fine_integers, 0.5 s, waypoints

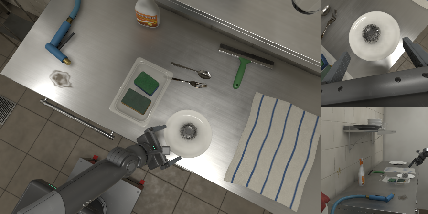R 528 -259 152, 55 -43 -72, -62 -78 0, 110. Camera 452 -262 1014, 20 10 -97, 45 -89 0
52847,-25940,15205,25512,-8835,10331,11000

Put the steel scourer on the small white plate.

49041,-23806,17686,25835,-8853,9906,11000
